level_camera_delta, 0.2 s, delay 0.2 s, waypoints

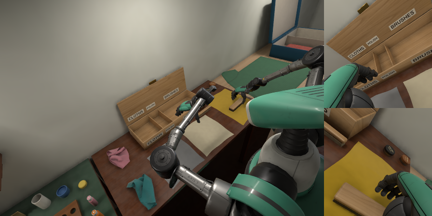R 441 835 957, -1 100 0, -63 -1 78, 59, tips 15 10 125, 21 84 126, 4 84 125, -13 84 122, -27 86 109. L 54 653 660, 0 100 0, 72 0 -69, 96, tips 15 12 123, 21 -106 124, 4 -106 125, -13 -107 122, -28 -104 102. Base. Camera 1692, -10 65 75, 99 15 0

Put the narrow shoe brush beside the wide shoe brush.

R490478501500499500504t500498500i500502500m500502500r500502500l499501500 L500500500
